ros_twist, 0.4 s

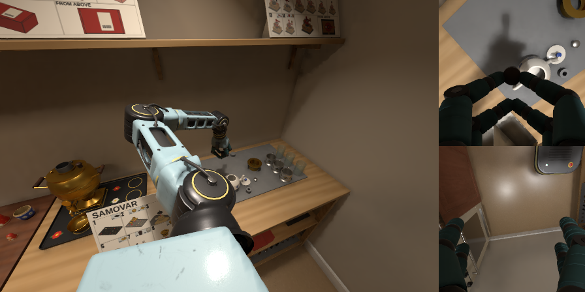R 337 -477 1266, -1 0 -100, 0 100 0, 112, tips 19 -66 131, 19 66 131, -19 66 131, -19 -66 131. L 210 674 1024, 9 15 -99, 86 -51 0, 14, tips 19 15 129, 19 -15 131, -19 -4 126, -19 6 126. Base. Head 78 36. Camera 78 87 1517, 16 79 -59, 98 -21 -1

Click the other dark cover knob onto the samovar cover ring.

right_twist: {linear: {x: -0.009, y: 0.001, z: 0.003}, angular: {x: 0.00, y: 0.00, z: 0.00}}
right_gripper: {position: 0.112}
right_thumb: {thumb_x: 0.000, thumb_y: 0.000, thumb_z: 0.000}
right_index: {index_x: 0.000, index_y: 0.000, index_z: 0.000}
right_middle: {middle_x: 0.000, middle_y: 0.000, middle_z: 0.000}
right_ring: {ring_x: 0.000, ring_y: 0.000, ring_z: 0.000}
left_twist: {linear: {x: -0.007, y: 0.000, z: 0.001}, angular: {x: 0.00, y: -0.01, z: 0.00}}
left_gripper: {position: 0.000}
left_thumb: {thumb_x: 0.000, thumb_y: 0.000, thumb_z: 0.000}
left_index: {index_x: 0.000, index_y: 0.000, index_z: 0.000}
left_middle: {middle_x: 0.000, middle_y: 0.000, middle_z: 0.000}
left_ring: {ring_x: 0.000, ring_y: 0.000, ring_z: 0.000}
cmd_vel: {linear: {x: -0.201, y: -0.013}, angular: {z: 0.215}}
head: {pan: 0.00, tilt: 0.00}
